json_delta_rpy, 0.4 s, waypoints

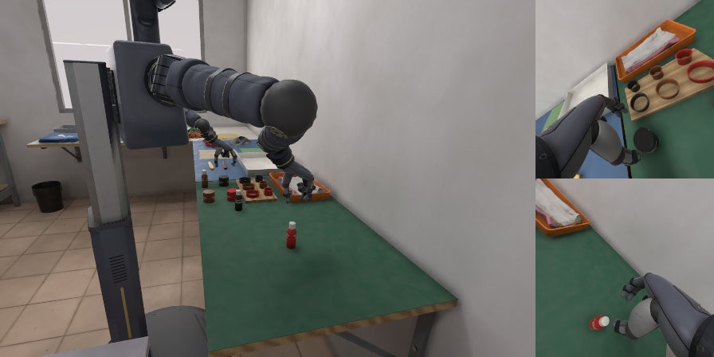R 402 -279 174, 0 0 -100, 99 -11 0, 41, tips 15 20 124, 23 76 125, 6 76 125, -10 40 65, -21 39 60. L 434 359 116, 0 -1 -100, -99 12 0, 72, tips 15 -3 124, 23 -90 126, 6 -90 125, -10 -40 66, -21 -39 60. Base. Camera -120 -930 522, 51 80 -33, 85 -53 3

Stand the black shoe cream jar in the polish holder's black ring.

{"right": {"position": {"x": -11.6, "y": -8.9, "z": -18.3}, "grip": 0.46, "thumb": {"thumb_x": -0.5, "thumb_y": -3.1, "thumb_z": 0.4}, "index": {"index_x": 0.0, "index_y": 1.0, "index_z": 0.1}, "middle": {"middle_x": 0.0, "middle_y": 0.9, "middle_z": 0.2}, "ring": {"ring_x": -0.1, "ring_y": 0.1, "ring_z": 0.2}, "little": {"little_x": 0.3, "little_y": 0.1, "little_z": 0.5}}, "left": {"position": {"x": -8.7, "y": 2.7, "z": -19.0}, "thumb": {"thumb_x": 0.1, "thumb_y": 0.0, "thumb_z": 0.0}, "index": {"index_x": 0.0, "index_y": -0.8, "index_z": 0.0}, "middle": {"middle_x": 0.0, "middle_y": -0.2, "middle_z": 0.0}, "ring": {"ring_x": -0.4, "ring_y": 0.4, "ring_z": 0.3}, "little": {"little_x": 0.8, "little_y": -0.1, "little_z": -0.4}}}
